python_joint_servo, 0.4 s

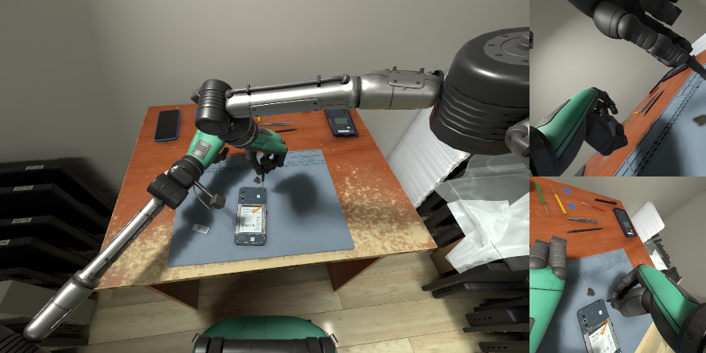R joints 100 8 -104 89 71 -101 132, 481 8 849, -12 3 -99, 60 -79 -10, 0, tips 13 38 125, 21 48 122, 4 54 123, -9 33 67, -19 34 62. L joints 15 30 -27 103 -3 -7 23, 590 99 824, 73 -26 -63, -52 38 -76, 10, tips 17 -29 107, 18 -65 108, 6 -43 74, -10 -40 66, -21 -40 60. Torso joints 216. Base. Head 0 44. Camera 149 1 1257, 60 0 -80, 0 -100 0
right.servo_j([1.745, 0.142, -1.808, 1.552, 1.243, -1.769, 2.299])
right.gripper.move(0.000)
right.move_thumb(0.013, 0.038, 0.125)
right.move_index(0.021, 0.048, 0.122)
right.move_middle(0.004, 0.054, 0.123)
right.move_ring(-0.009, 0.033, 0.067)
right.move_little(-0.019, 0.034, 0.062)
left.servo_j([0.259, 0.518, -0.473, 1.798, -0.044, -0.129, 0.406])
left.gripper.move(0.010)
left.move_thumb(0.017, -0.029, 0.107)
left.move_index(0.018, -0.065, 0.108)
left.move_middle(0.006, -0.043, 0.074)
left.move_ring(-0.010, -0.040, 0.066)
left.move_little(-0.021, -0.040, 0.060)
torso.move(0.216)
base.move(0.000, 0.000, 0.000)
head.move(0.003, 0.766)

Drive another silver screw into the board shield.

right.servo_j([1.815, 0.365, -1.886, 1.869, 0.996, -1.341, 1.632])
right.move_thumb(0.011, 0.046, 0.122)
right.move_index(0.020, 0.047, 0.122)
right.move_middle(0.005, 0.049, 0.120)
right.move_little(-0.018, 0.034, 0.063)
left.servo_j([0.256, 0.514, -0.473, 1.790, -0.047, -0.123, 0.405])
left.move_thumb(0.017, -0.028, 0.107)
left.move_ring(-0.010, -0.040, 0.065)
torso.move(0.218)
head.move(0.004, 0.766)
